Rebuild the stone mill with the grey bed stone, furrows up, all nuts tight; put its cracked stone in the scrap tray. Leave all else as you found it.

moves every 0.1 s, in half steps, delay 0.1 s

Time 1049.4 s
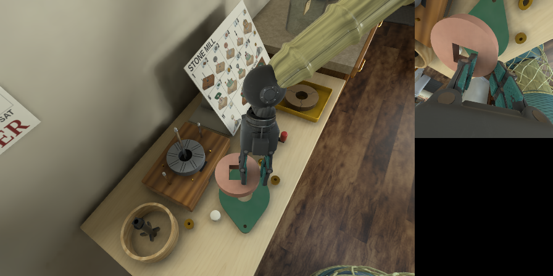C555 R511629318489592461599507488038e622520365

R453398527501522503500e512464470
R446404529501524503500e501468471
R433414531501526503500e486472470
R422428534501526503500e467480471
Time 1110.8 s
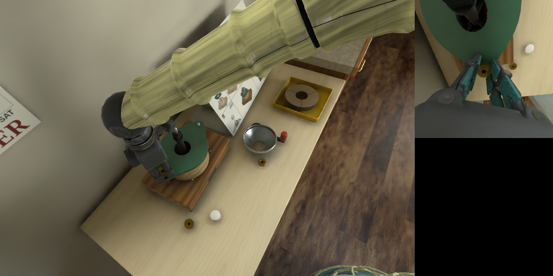C555 R452632321500600499536499407024e557519303

R500500500503524499500
hold
R500498500500492500500
R501498498500450500500e509504537
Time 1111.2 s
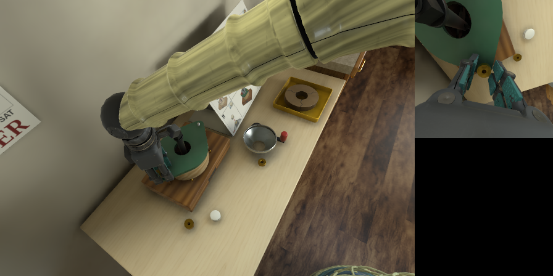C555 R452632321500600500528500404034e557518301

R501500498500406500500
R501502503500386500500
R499500502498382499500e516520573
R499500497498382499500
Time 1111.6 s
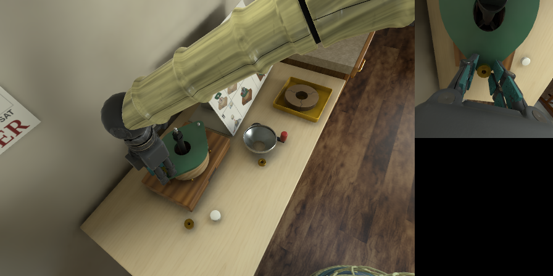C555 R452632321500600500588500452034e560521315

R500500500500384500500e514528568
R501500498500384500500
R500500500498384499500e512532561
R500500500499384497500e508536559
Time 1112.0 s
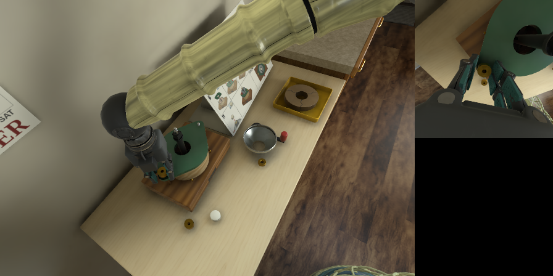C555 R452632321500600500592500538034e563527328

R500500500500384500500
R500500500500386500500e509536549
R501500498500388500500
R500500500498388499500e506536540
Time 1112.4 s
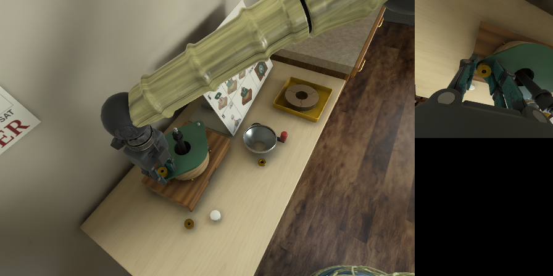C555 R452632321500600500531500595034e565535339

R501500498499388497500e504540539
R501500498500392500500
R500500500500394500500e505534531
R500500500500394500500
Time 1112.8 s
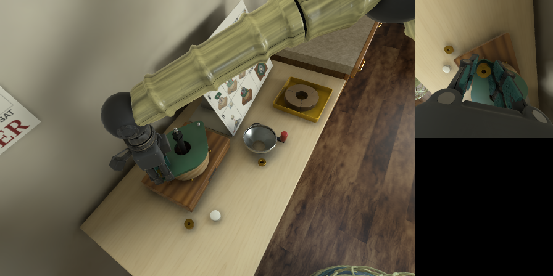C555 R452632321500600500450500587034e565543347

R498502499500394500500e502534526
R501500498501394498500
R501500498501394498500e501536523
R501500498500394500500
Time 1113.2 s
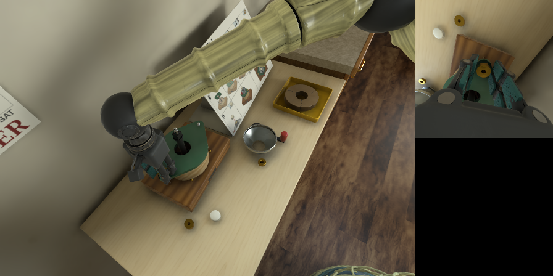C555 R452632321500600500403500524034e566550352

R499500502498394499500
R500500500498400499486e501528517
R499500497500438500500
hold
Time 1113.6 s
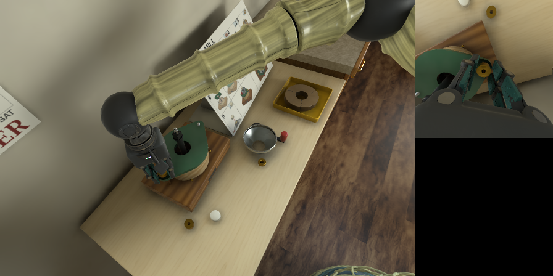C555 R453632321500600500409500459024e566556356

hold
R500500500500508500500
R500500500500546500495e500490494
R498500499500586500500
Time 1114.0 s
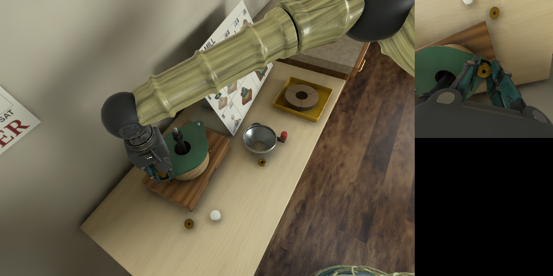C555 R452632321500600500404500471023e566555355

R498500499502602501500e499472483
R498500499502606501500
R498500499502606501500e499468479
R500500500502606501500
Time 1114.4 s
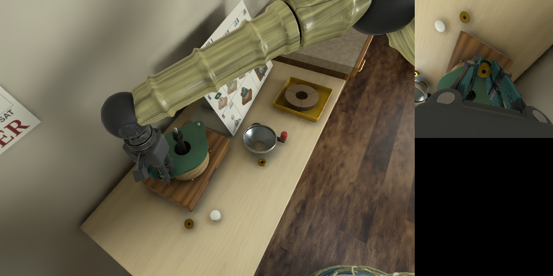C555 R452632321500600500412500548023e566548351

R500500500502606501500e498466474
R500500500502606501500
R499500497502608501500e497466470
R499500497502610501500
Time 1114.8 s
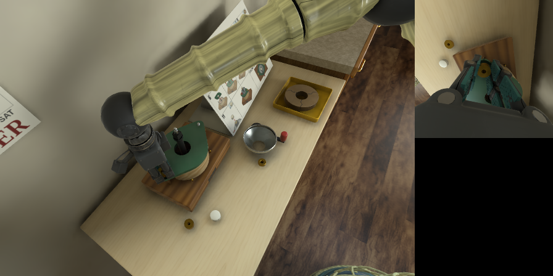C555 R452632321500600499474501597023e565541345

R501500498502610501500e495464463
R501500498502610501500
R501500498502610501500e493464458
R501500498502612501500
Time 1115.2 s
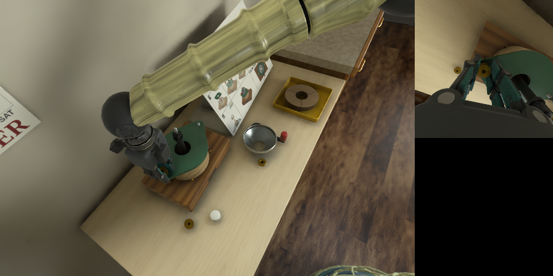C555 R452632321500600499555501584023e564533337

R501500498502612501500e489466450
R501500498503614499500
R501500498500616500500e487468443
R501500498502616501500
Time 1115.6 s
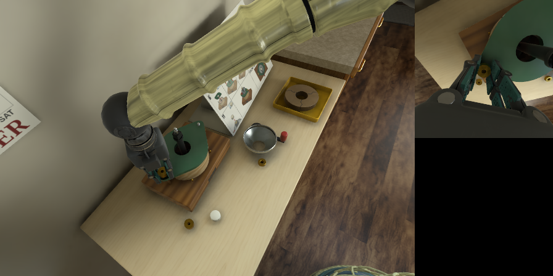C555 R452632321500600499599500512023e562526326

R501500498503616499500e485472436
R501500498503616499500
R501500498502616501500
R501500498502618501500e483482429
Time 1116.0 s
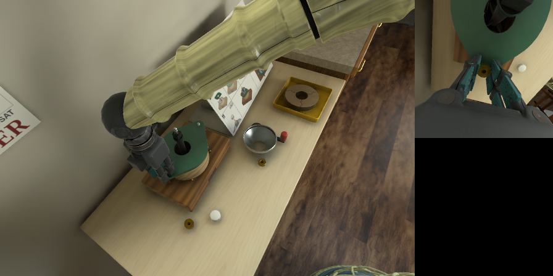C555 R452633321500600499572500431023e559520311

R500500500502612501500
R500500500502572501500
R500500500503526499500
hold
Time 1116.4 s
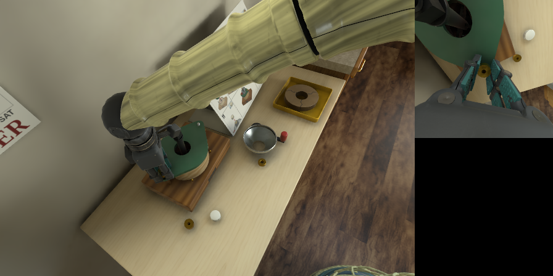C555 R452633321500600500526500403023e557518302

hold
R500500500500500500510
hold
hold
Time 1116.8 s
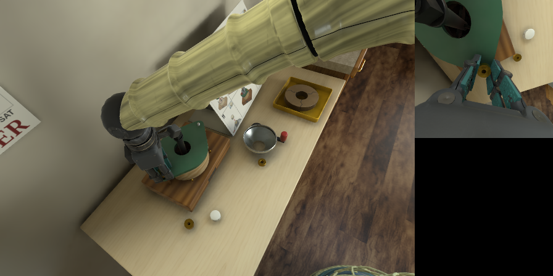C555 R452633321500600500526500403034e557519302

hold
R501498498500478500500
R501500498500434500500e511506544
R500500500500400500500
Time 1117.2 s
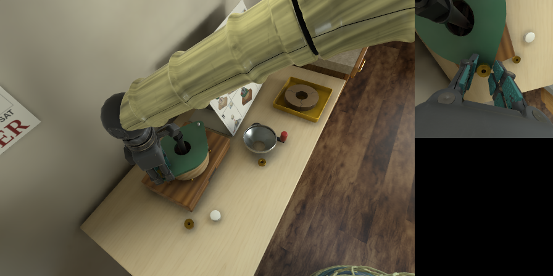C555 R452633320500600500547500412033e558519306

R499500502500388500500e515518570
R500500500498388499500
R500500500498388499500
R500500500500388500500e514526561
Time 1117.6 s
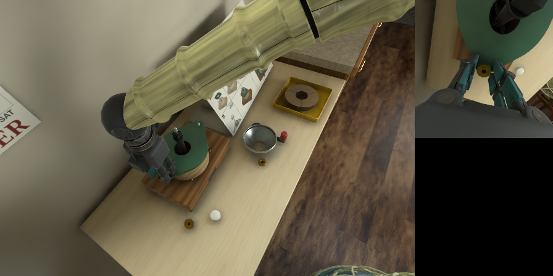C555 R452633321500600500597500477033e561523320

R501500498500388500500
R500500500498388499500e511534558
R500500500499388497500
R500500500501388498500e509536551
